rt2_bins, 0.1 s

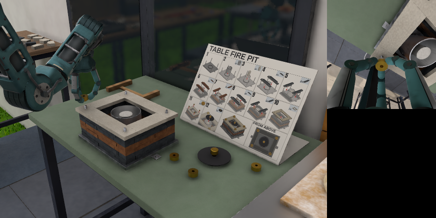R 469 60 157, 0 0 -100, -27 -96 0, 23, tips 0 -20 151, 17 10 151, -17 10 151. Base. Camera -330 -630 603, 81 40 -44, 44 -90 -2

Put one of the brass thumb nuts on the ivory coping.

0 129 128 125 128 128 128 242 128 128 128 128 128 128 128 128 128 128 128 128
